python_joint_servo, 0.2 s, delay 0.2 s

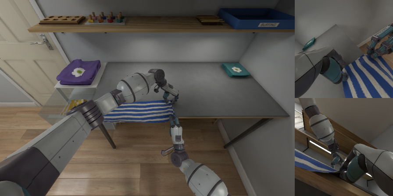R joints 10 28 -36 92 -130 -61 145, 582 -164 819, 100 5 -7, 7 0 100, 0, tips 19 38 153, 29 54 152, 6 55 151. L joints 71 10 -65 67 77 -65 -47, 717 -165 821, -2 2 -100, 2 100 2, 15, tips 21 -40 154, 30 -77 155, 6 -75 154. Torso joints 521. Base. Head 0 49. Camera 163 0 1492, 66 0 -75, 0 -100 0
right.servo_j([0.172, 0.490, -0.628, 1.614, -2.274, -1.063, 2.537])
right.gripper.move(0.000)
right.move_thumb(0.019, 0.038, 0.153)
right.move_index(0.029, 0.054, 0.152)
right.move_middle(0.006, 0.055, 0.151)
left.servo_j([1.239, 0.175, -1.137, 1.178, 1.349, -1.131, -0.823])
left.gripper.move(0.015)
left.move_thumb(0.021, -0.040, 0.154)
left.move_index(0.030, -0.077, 0.155)
left.move_middle(0.006, -0.075, 0.154)
torso.move(0.521)
base.move(0.000, 0.000, 0.000)
head.move(-0.001, 0.850)

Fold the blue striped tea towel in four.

right.move_thumb(0.025, 0.076, 0.138)
right.move_index(0.028, 0.036, 0.142)
right.move_middle(0.007, 0.049, 0.147)
left.servo_j([1.236, 0.186, -1.137, 1.185, 1.348, -1.135, -0.825])
left.gripper.move(0.000)
left.move_thumb(0.022, -0.048, 0.154)
left.move_index(0.030, -0.067, 0.155)
left.move_middle(0.006, -0.067, 0.155)
head.move(0.000, 0.848)
